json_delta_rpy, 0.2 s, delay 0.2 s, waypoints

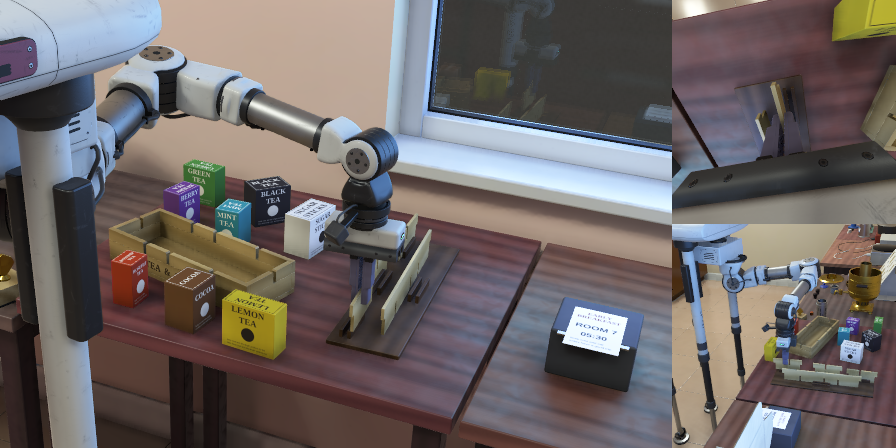R 612 -254 72, 0 -1 -100, -21 98 -1, 4. Base. Camera -507 -817 750, 80 44 -41, 50 -86 5

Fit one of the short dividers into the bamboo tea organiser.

{"arm": {"position": {"x": 0.4, "y": 80.3, "z": 46.7}, "rotation": {"roll": 0.1, "pitch": 0.1, "yaw": -7.3}, "grip": 0.00}, "base": {"forward": -0.5, "left": 0.0, "turn_left": 0.0}}
